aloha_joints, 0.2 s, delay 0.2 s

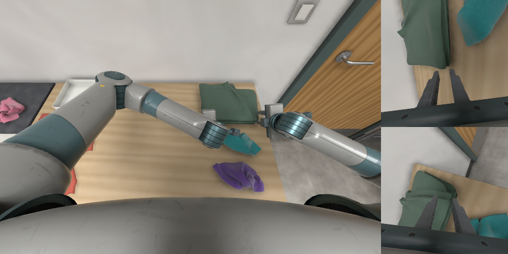R joints 18 58 -45 135 17 -79 145, 522 -325 903, 63 -5 -78, -77 -14 -62, 36. L joints 67 4 -106 119 26 -105 28, 498 -69 905, 64 0 -77, -76 -6 -64, 26. Torso joints 801. Base. Head 0 60. Camera 121 -3 1510, 50 0 -87, 0 -100 0
[1.177, 0.075, -1.858, 2.069, 0.449, -1.827, 0.497, 0.20, 0.312, 1.013, -0.783, 2.357, 0.295, -1.386, 2.526, 0.28, 0.801, 0.000, 0.000, 0.000, 0.001, 1.045]

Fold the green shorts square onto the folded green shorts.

[1.156, 0.205, -1.748, 2.110, 0.511, -1.777, 0.564, 0.20, 0.556, 0.835, -0.840, 2.170, 0.521, -1.545, 2.337, 0.41, 0.801, 0.000, 0.000, 0.000, 0.001, 1.045]
